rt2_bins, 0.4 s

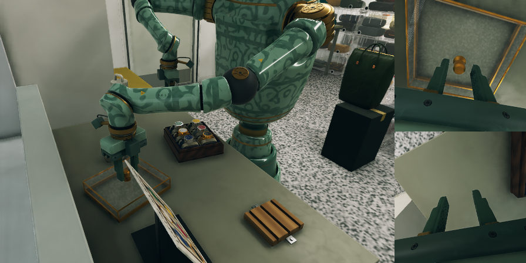R 318 -181 113, -1 0 -100, 17 99 0, 41. L 619 158 66, 1 1 -100, -95 -31 -1, 37. Base. Camera 782 761 539, -47 -73 -49, -85 52 3

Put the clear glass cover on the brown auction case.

0 128 128 128 128 128 128 161 128 128 127 128 128 128 255 128 128 128
